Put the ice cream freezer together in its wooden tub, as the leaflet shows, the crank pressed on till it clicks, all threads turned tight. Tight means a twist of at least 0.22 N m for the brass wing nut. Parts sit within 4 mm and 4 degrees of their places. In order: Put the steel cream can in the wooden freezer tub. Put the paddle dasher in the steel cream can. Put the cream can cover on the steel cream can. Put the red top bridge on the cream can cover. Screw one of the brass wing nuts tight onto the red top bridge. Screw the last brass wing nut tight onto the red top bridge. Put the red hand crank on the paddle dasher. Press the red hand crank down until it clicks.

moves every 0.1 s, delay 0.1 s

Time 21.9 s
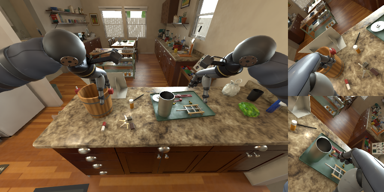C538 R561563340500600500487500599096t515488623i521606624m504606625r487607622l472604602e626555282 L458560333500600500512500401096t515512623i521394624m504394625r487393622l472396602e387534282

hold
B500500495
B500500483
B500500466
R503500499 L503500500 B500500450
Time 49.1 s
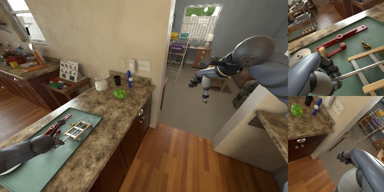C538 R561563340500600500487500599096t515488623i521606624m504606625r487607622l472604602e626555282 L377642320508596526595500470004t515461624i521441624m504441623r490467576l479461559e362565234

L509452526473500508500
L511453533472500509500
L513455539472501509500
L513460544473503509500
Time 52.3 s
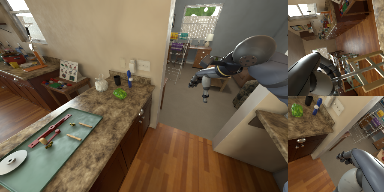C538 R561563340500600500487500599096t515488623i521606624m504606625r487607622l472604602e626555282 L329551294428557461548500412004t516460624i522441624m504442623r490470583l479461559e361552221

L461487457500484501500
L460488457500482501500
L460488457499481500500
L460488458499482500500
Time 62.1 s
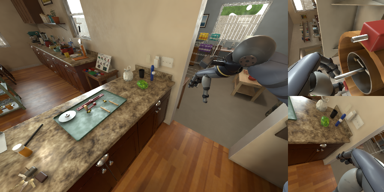C538 R561563340500600500487500599096t515488623i521606624m504606625r487607622l472604602e626555282 L294588253459559430585497448021t516469624i522433625m504434624r490468579l479461559e365566201

L522467509504509498500m502499501r500496493
L537471514506514496500r500497498
L549476520507518494500r500497498e504510493
L555482522508520492500e504512495
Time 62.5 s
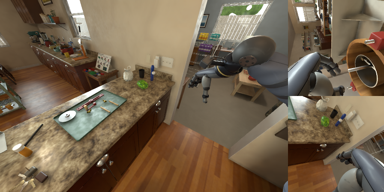C538 R561563340500600500487500599096t515488623i521606624m504606625r487607622l472604602e626555282 L305575258451565442575497434029t515475624i524431625m506431625r490462569l479461559e366568199

L556486523508521491500r500499499e503511497
L555490523507523489500r500500499e502509499
L555492523507525488500e502508499
L555493523507526487500e501505502
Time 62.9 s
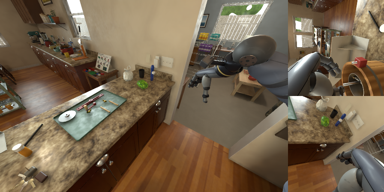C538 R561563340500600500487500599096t515488623i521606624m504606625r487607622l472604602e626555282 L329569269446577467549497413029t515476624i524431625m506431625r490460567l479461559e368572197

L555494523505526486500e498503507
L554495524504527485500e497500509
L553495524503527484500e496495510
L552496524501527484500e494492512
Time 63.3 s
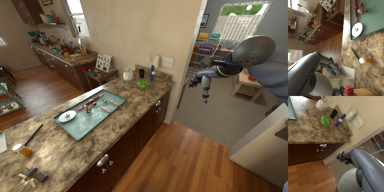C538 R561563340500600500487500599096t515488623i521606624m504606625r487607622l472604602e626556282 L353567280454589493511498401029t515476624i524431625m506431625r490460566l479461559e367574199

L552497524500527485500e493490515
L553498526498526485500
L554498527497524486500
L555499527496524487500
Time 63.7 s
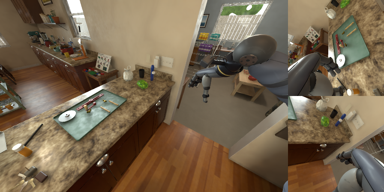C538 R561562340500600500487500599096t515488623i521606624m504606625r487607622l472604602e626555283 L376566291474596506472498404029t515476624i524431625m506431625r490460566l478461559e365568205

L555499527496523487500
L555500528495522488500
L554501528494520489500
L549501525495516491500
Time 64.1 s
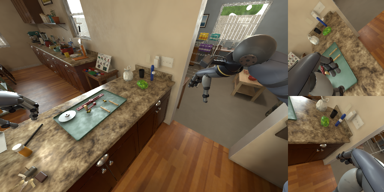C538 R561562340500600500487500599096t515488623i521606624m504606625r487607622l472604602e626555283 L400565303492600505441499419029t515476624i524431625m506431625r490460566l479461559e362556216

L540501520496512494500e502472529
L523501511498507496500
L508500504
hold
